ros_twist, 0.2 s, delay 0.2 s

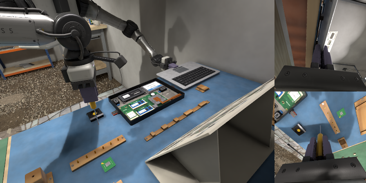R 425 -379 181, 1 0 -100, 46 -89 0, 16. L 639 231 12, 75 -66 0, 0 0 100, 5. Base. Camera 659 -672 406, -26 80 -54, 96 26 -7

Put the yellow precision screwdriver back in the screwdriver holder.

right_twist: {linear: {x: -0.111, y: -0.223, z: 0.012}, angular: {x: -0.03, y: -0.02, z: -0.82}}
right_gripper: {position: 0.000}
left_twist: {linear: {x: 0.000, y: 0.000, z: 0.000}, angular: {x: 0.00, y: 0.00, z: 0.00}}
left_gripper: {position: 0.000}
cmd_vel: {linear: {x: 0.000, y: 0.000}, angular: {z: 0.00}}
